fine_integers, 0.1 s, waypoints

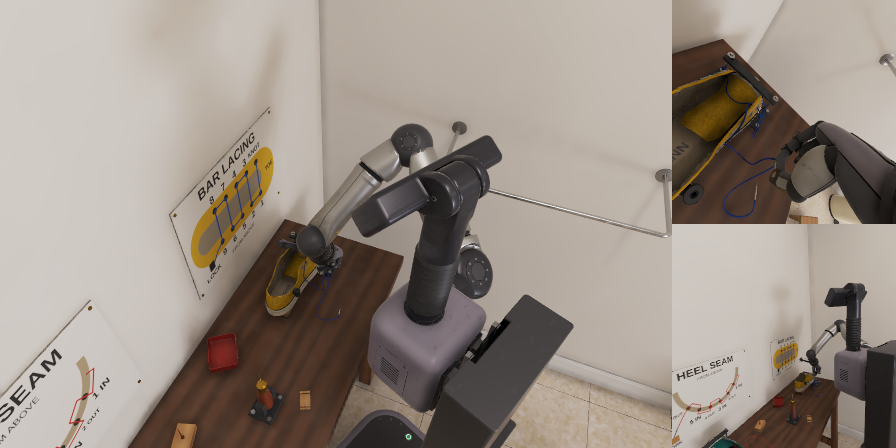R 384 -86 125, -4 17 -98, 20 -96 -17, 0, tips 15 34 91, 16 41 91, 5 38 53, -8 36 47. Base. Camera -161 426 1098, 48 -49 -73, -71 -71 0
38395,-8554,12542,-29532,-2984,280,0,1459,3390,9073,1645,4082,9134,532,3790,5278,-832,3627,4666,0,0,0

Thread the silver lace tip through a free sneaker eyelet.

39667,-8699,10342,-29424,-3070,-773,0,1730,4916,8127,1960,2753,8067,532,3792,5270,-830,3630,4658,-49,-15,-2
